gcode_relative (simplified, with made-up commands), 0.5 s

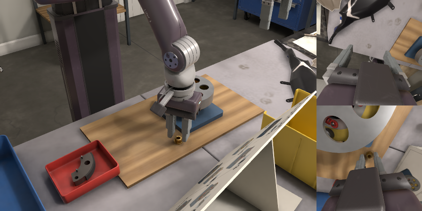R 520 -38 37, 1 0 -100, 84 55 0, 28. L 403 400 192, 1 1 -100, 18 -98 -1, 94. Base. Camera 1022 -412 596, -68 42 -60, 54 84 -2

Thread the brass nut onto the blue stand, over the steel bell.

T1 G91 G1 X0.4 Y-0.1 Z-11.4
